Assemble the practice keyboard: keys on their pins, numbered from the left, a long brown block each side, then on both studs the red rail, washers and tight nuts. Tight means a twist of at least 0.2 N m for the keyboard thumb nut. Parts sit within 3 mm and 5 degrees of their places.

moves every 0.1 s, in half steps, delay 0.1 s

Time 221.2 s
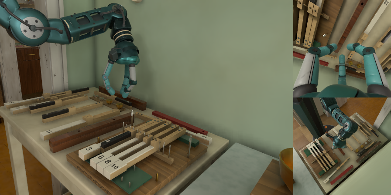C519 R478556428490599489429501571031t500476653i520512652m480512652e423509403

R412508581495488504500
R412508581497488501500
R410510580497488501500
R411510579500488500500
R409512578504490497500
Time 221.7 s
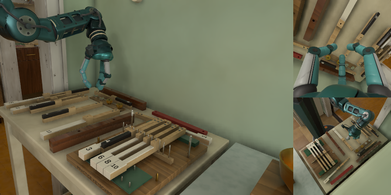C519 R454559450491598485422502562031t500476653i520512652m480512652e410508414

R407514577505492496500
R409518573507496495500
R412524568512502495500
R423532556515508494500
R439540544515512494500
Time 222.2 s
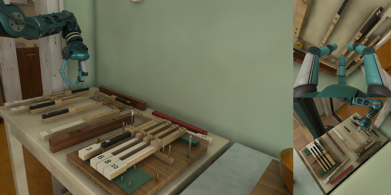C519 R430565469497600493422502562031t500476653i520512652m480512652e397507422

R460548526512512495500
R479546513509510496500
R491530504
hold
R502500501502500501500
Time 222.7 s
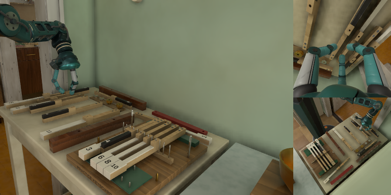C519 R424574473500600500426500567031t500476653i520512652m480512652e394507423

hold
hold
hold
R501518498
R504534497
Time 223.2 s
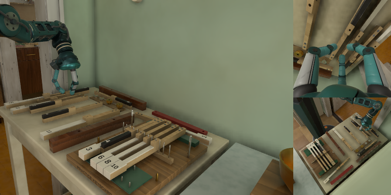C519 R424576473499600500426499567031t500476653i520512652m480512652e394507422

R504536497499500497500
R503532499
R500524500
R500514500
R505508496
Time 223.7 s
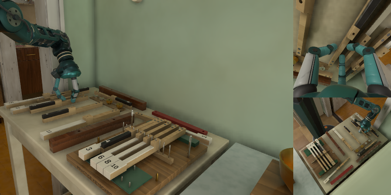C519 R425583473500600500426500567030t500476653i520511652m480512652e395503425

R508504493
R508500493
R507500492
hold
hold
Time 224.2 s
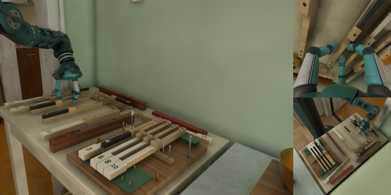C519 R426584471501600500426500567030t500476653i520512652m480512652e395505423

R499496502500506500500
R499494502500512500500
hold
hold
hold
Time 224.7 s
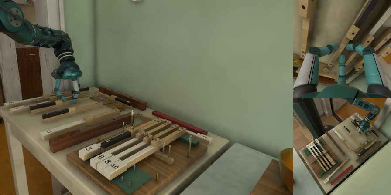C519 R426583472500600500430500571030t500476653i520512652m480512652e396504424

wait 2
R501506498
R502512497499498502500
hold
R500502500
R500500500
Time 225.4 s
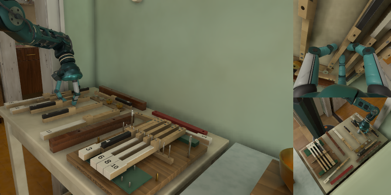C519 R426585471500600499429500571030t500476653i520512652m480512652e396503425

hold
Rt500505501
Rt500506501
hold
Rt500507500
Rt500508499
Rt500509498
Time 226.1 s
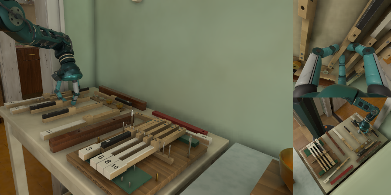C519 R426585471500600499429500571025t500484654i520512652m480512652e396503425

Rt500510498
Rt500510497
Rt500511496
Rt500514494
Rt500516492i499500499m502499499
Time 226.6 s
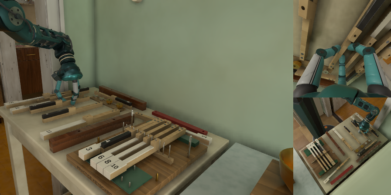C519 R427585471500600499429500571024t500488654i521512653m479512653e396503425

Rt500517491i498499500
hold
R500498500
R500492500
R500484500
R500472500
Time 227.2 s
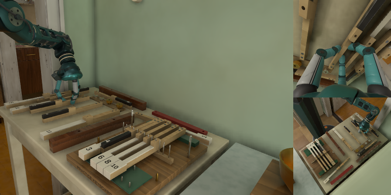C519 R427583471500600500429500571024t500488654i522512653m479512653e396505424

R500462500
R500458500
R499462497
R498478499
R500494500
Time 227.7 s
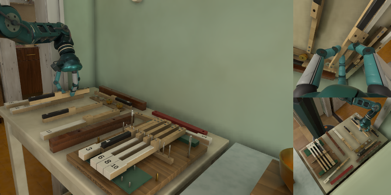C519 R426574471500600500429500571024t500488654i522512653m479512653e395508421

hold
hold
hold
R507476495499494502500
R518454487495486504500
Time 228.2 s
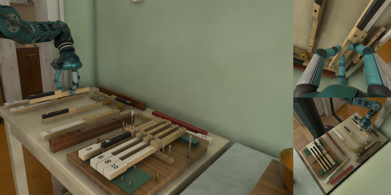C519 R427572471499600499428500569024t500488654i522512653m479512653e396508421

R539450471492482507500
R561454456490480506500
R579460441491484504500
R587468429494492503500
R591474422496502503500
